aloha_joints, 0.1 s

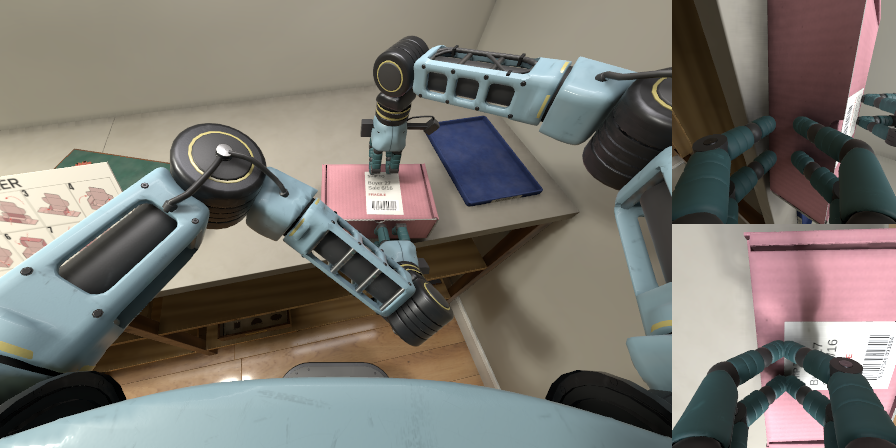R joints 96 23 -104 75 98 -80 -129, 547 -101 94, 1 0 -100, -100 0 -1, 0, tips 19 -5 130, 19 5 129, -19 6 129, -19 -3 130. L joints 86 -17 -120 100 -145 97 131, 396 -108 38, 82 2 -57, 57 2 82, 15, tips 18 15 131, 19 -15 131, -19 -15 131, -19 15 131. Torso joints 703. Base. Head 0 58. Camera 123 -1 538, 53 0 -85, 0 -100 0
[1.496, -0.293, -2.091, 1.745, -2.525, 1.696, 2.280, 0.13, 0.018, 0.015, 0.131, 0.019, -0.015, 0.131, -0.019, -0.015, 0.131, -0.019, 0.015, 0.131, 1.680, 0.400, -1.816, 1.317, 1.715, -1.393, -2.244, 0.00, 0.019, -0.005, 0.130, 0.019, 0.005, 0.129, -0.019, 0.006, 0.129, -0.019, -0.003, 0.130, 0.703, 0.000, 0.000, 0.000, -0.001, 1.011]

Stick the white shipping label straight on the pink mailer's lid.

[1.500, -0.285, -2.091, 1.739, -2.527, 1.682, 2.273, 0.13, 0.018, 0.016, 0.131, 0.019, -0.015, 0.132, -0.019, -0.015, 0.131, -0.019, 0.015, 0.131, 1.686, 0.456, -1.821, 1.441, 1.696, -1.381, -2.186, 0.00, 0.019, 0.019, 0.115, 0.019, -0.029, 0.104, -0.019, -0.027, 0.105, -0.019, 0.030, 0.104, 0.702, 0.000, 0.000, 0.000, -0.001, 1.011]
